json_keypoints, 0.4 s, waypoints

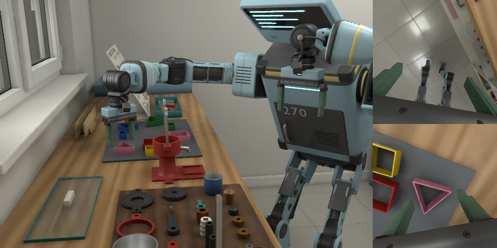R 631 -454 908, 0 0 -100, 98 -18 0, 77. L 421 99 1051, 0 0 -100, 0 -100 0, 110. Base. Camera 1476 542 1328, -74 -61 -28, -63 77 -2
{"right": {"points": [630.9, -454.8, 1027.6, 583.5, -445.9, 907.6, 678.5, -463.1, 907.7]}, "left": {"points": [420.8, 99.1, 1170.9, 420.9, 34.0, 1051.0, 420.7, 164.0, 1050.9]}, "base": [0.0, 0.0, 0.000]}

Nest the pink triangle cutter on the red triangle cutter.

{"right": {"points": [631.2, -453.9, 1006.7, 583.8, -445.0, 886.7, 678.8, -462.2, 886.7]}, "left": {"points": [420.9, 99.0, 1170.8, 421.0, 33.9, 1050.9, 420.8, 163.9, 1050.8]}, "base": [0.1, -0.1, 0.000]}
